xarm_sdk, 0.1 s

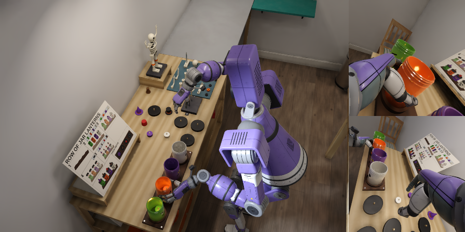R 469 -128 234, 0 0 -100, 57 82 0, 33, tips 15 14 125, 15 80 126, 7 44 74, -10 40 66. L 427 298 75, 92 -2 -39, -2 -100 0, 79, tips 15 -1 124, 20 -95 125, 4 -95 125, -13 -95 122. Base. Camera 54 939 1552, 26 -59 -77, -94 -34 -6
right.set_servo_cartesian([469.1, -128.0, 234.4, 180.0, 0.3, 145.0])
right.set_gripper_position(293)
right.move_thumb(15.4, 14.0, 124.5)
right.move_index(15.0, 80.5, 125.7)
right.move_middle(6.5, 43.7, 74.3)
right.move_ring(-9.7, 40.3, 66.1)
left.set_servo_cartesian([426.9, 297.7, 74.7, 179.3, -67.2, -0.3])
left.set_gripper_position(703)
left.move_thumb(14.9, -0.7, 124.2)
left.move_index(20.3, -95.0, 125.3)
left.move_middle(3.5, -95.2, 125.3)
left.move_ring(-13.3, -95.4, 121.8)
base.move(0.0, 0.0, 0.0)

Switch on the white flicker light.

right.set_servo_cartesian([469.0, -128.0, 234.4, 180.0, 0.3, 145.0])
right.set_gripper_position(292)
right.move_thumb(15.5, 13.8, 124.6)
right.move_index(15.1, 80.6, 125.7)
right.move_middle(6.5, 43.7, 74.4)
right.move_ring(-9.8, 40.4, 65.6)
left.set_servo_cartesian([426.7, 297.8, 74.5, 179.1, -67.2, -0.1])
left.set_gripper_position(786)
left.move_thumb(15.9, 5.3, 124.2)
left.move_index(20.3, -101.0, 125.3)
left.move_middle(3.5, -101.2, 125.3)
left.move_ring(-13.3, -101.4, 121.8)
base.move(0.0, 0.1, 0.0)
